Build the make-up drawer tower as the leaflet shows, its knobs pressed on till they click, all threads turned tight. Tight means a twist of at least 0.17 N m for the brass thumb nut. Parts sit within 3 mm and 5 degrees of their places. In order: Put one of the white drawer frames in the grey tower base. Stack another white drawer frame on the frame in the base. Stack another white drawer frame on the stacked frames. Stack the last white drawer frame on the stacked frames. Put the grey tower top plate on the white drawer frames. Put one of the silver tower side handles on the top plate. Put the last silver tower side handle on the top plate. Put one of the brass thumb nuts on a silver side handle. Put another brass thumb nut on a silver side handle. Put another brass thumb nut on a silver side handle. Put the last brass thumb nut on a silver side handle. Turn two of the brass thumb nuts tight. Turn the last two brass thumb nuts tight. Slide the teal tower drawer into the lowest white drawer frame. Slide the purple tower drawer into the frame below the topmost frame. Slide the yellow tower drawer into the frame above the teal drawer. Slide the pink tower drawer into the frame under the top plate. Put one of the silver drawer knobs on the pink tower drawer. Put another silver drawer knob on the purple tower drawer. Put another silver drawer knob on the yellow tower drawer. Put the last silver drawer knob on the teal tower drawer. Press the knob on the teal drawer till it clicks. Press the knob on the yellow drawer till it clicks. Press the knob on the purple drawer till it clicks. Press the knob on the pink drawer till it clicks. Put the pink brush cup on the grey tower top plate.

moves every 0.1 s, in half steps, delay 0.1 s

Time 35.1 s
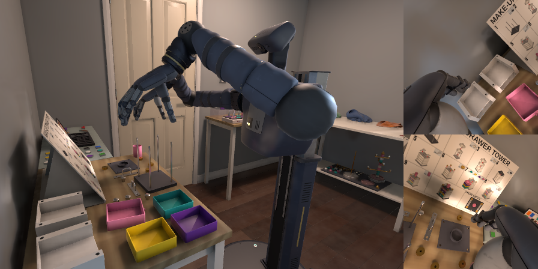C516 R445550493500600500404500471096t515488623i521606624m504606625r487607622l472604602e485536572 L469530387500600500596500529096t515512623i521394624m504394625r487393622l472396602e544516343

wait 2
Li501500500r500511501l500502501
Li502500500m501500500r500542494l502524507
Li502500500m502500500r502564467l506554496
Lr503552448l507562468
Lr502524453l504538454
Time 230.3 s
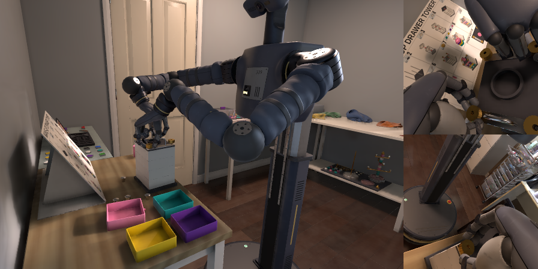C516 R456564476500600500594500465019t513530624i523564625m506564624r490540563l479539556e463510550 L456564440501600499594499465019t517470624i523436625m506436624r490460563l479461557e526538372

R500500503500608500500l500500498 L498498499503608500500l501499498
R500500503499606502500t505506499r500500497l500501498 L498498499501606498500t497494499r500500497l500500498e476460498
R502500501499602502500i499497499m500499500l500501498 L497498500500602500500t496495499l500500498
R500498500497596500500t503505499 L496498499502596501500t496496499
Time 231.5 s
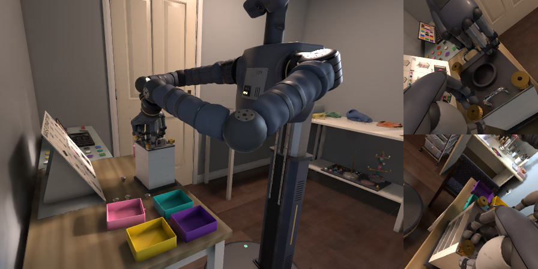C516 R456563476500600500565500424027t513526624i524568625m506568625r490540561l478539555e472508565 L456564440500600499564499423025t519473624i524433625m506433624r490460560l478460554e525531367

R500500500500398500500m500501500r500500502l500501503e454508417 L500500500502396501500t497502500i500499500m500498501r500499503l500501504
R500500500500394500500r500500502l501500502 L500500500500392500500i500499500r500499503e484530546
R500500500502394501500r500500502 L500498500500394500500t498501500r500500502l500500502
R500500500502428501500r500500502l500500501 L500498500500428500500t499501500r500500502l501500501
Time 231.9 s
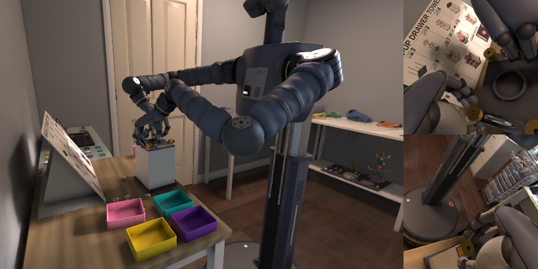C516 R457564477501600499599499489029t515525624i524569625m506569625r491540563l479540558e463510549 L456564440500600500599500489028t516475624i524431625m506431625r490459564l478461558e525535370

R500500500502470501500l500500501 L500500500498470499500
Rr500500502 Ll500500501
hold
Rt500502500i500498500m500498500 L500500500500500500500t500498500i500501500m500502500
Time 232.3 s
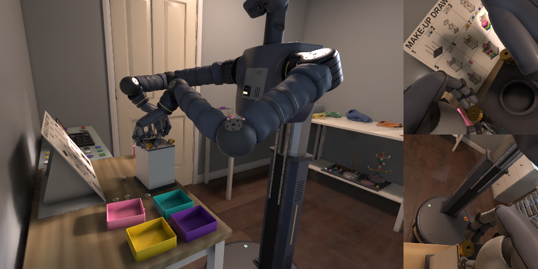C516 R457563477500600500599500512029t515525624i524569625m506569625r491540566l479539559e460511542 L456564440500600500599500512029t515475624i524431625m506431625r490460566l479461559e522538377

R500500500t501504500m500499500 Lt500496500
R499500502t500501500 L501500498t500499500
Rt500504500i500498500m500499500r499501499 Lt500496499i500502500m500502499l501500499
Rt501509498i499495499m500496499r500500498l500500498 Lt501490497i499505499m500505498r500500497l501500498
Rt501516496i499492498m500492498r500500497 Lt501483495i499508498m500508497l501500497
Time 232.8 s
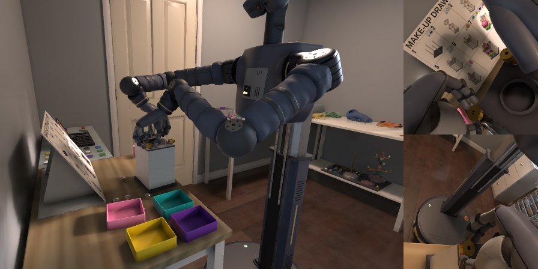C516 R456564477500600500599500512025t515527624i524567625m506568625r490540566l479539559e460511542 L456564440500600500599500512025t515473624i524432625m506433625r490460566l479461559e522538376

Rt502518495i499492498m500492498r500500497l501500497 Lt501483495i499508498m500507498r500500497
Rt502518494i499493498m500493498r500500497 Lt501484495m500506498r500500497l501500497
Ri499492498r500500497l501501498 Lt502484495i499507498r500500497
R503500500500504500500t502518494m500493498r500500497l500500498 L498498499500504500500t502483495i499508498l500500498
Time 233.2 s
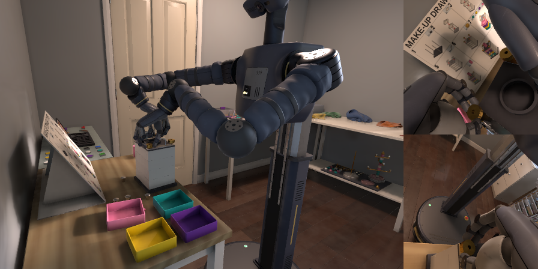C516 R456564477500600500599500512018t515531624i523563624m506564624r490540562l479539556e460511542 L456564440500600500599500512018t515469623i523436625m506438624r490460562l479461556e522538376

R503500500500528500500r500500497l500500498 L498498499500528500500r500500497l500500498
R503500500500558500500r500500497l500500498e515492542 L498498499500556500500l500500498
R503500500500574500500 L499498502499572502500r500499497l500499498
R502500501500576500500r500501498l500501498 L499500502502578501500
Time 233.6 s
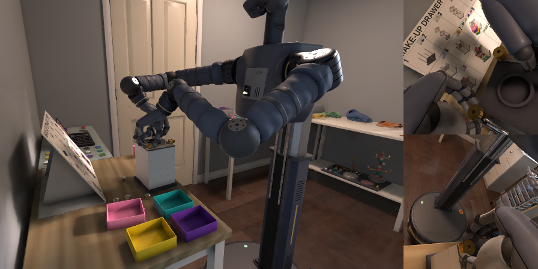C516 R456564477500600500600500492017t515531624i524562625m507563624r490540559l479540554e461510546 L456564439501600500600499492017t516469623i523436625m506438623r491460559l479461553e524537372

R502500501498576499500 L499500502502578501500t500486496i499507498m500504499l500499499
R501498498498572499500t503514496i499494499m499494498 L499498502502574501500t500491498i500504499m500502500
R501498498498548499500t501506498i500498499m500498499 L499498502502548501500t500497499i500502500m500501500
R501498498499520502500t500499500i500501500m500501500r500499501l500499501 Lt500501500i500499500m500499500l500500501
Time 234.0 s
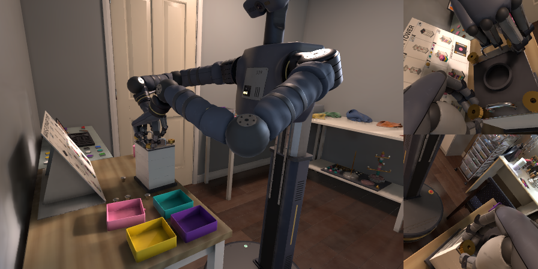C516 R456564477500600500581500441017t514531624i524562625m506564624r491541557l478541552e467510559 L455564439500600500580500441017t516469624i523435625m506438624r491459557l479460552e526533366

Rt500498500i500502500m500502500 L502500501500504500500t499501500i500498500m500498500
R500500500500500500500t501498500i500504500m500503500 Lt499502500i500496500m500497500
Rt501498500m500503500 L500500500i500497500
R500500500 Li500499500
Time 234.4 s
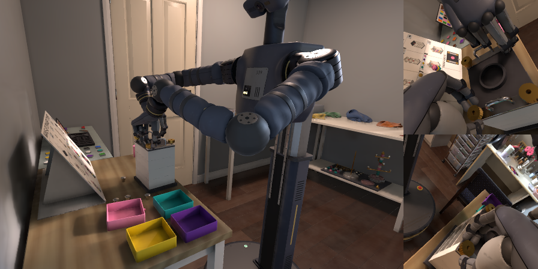C516 R457563477500600500575500434023t514528624i524565625m506566625r491540558l478540553e469509561 L455563440500600500575500434022t516472624i523433625m506436624r491459557l478460553e526532366

Rt500498500i500501500r500500501l500500501 Lt500502500m500498500r500501502l500500501
R500500500500496500500i500502500m500501500r500500503l501499502 L501500498500496500500t499502500m500498500r500501504l500500502
R500500500500472500500t500498500r500500503l501498503 L501500498500472500500i500499500m500497501
R500500500500444500500i500502501m500501501r499501505e474500456 L501500498500444500500r499499505
